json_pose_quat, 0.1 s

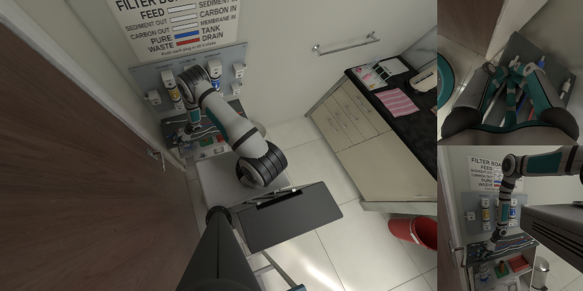R 487 319 22, 5 62 -78, 93 -32 -19, 7, tips 0 -11 145, 11 -4 145, 6 8 145, -6 12 146, -12 -6 146. Base. Camera -4 171 1013, 34 -12 -93, -31 -95 0
{"arm": {"position": [0.487, 0.319, 0.022], "rotation": [0.261, -0.785, -0.523, -0.205], "gripper": 0.007, "thumb": [0.000, -0.011, 0.145], "index": [0.011, -0.004, 0.145], "middle": [0.006, 0.008, 0.145], "ring": [-0.006, 0.012, 0.146], "little": [-0.012, -0.006, 0.146]}, "base": [0.000, 0.000, 0.000]}

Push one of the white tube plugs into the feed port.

{"arm": {"position": [0.489, 0.320, 0.048], "rotation": [0.261, -0.787, -0.519, -0.208], "gripper": 0.000, "thumb": [0.000, -0.008, 0.143], "index": [0.005, -0.001, 0.142], "middle": [0.003, 0.005, 0.142], "ring": [-0.004, 0.004, 0.142], "little": [-0.005, -0.002, 0.143]}, "base": [0.000, 0.000, -0.001]}
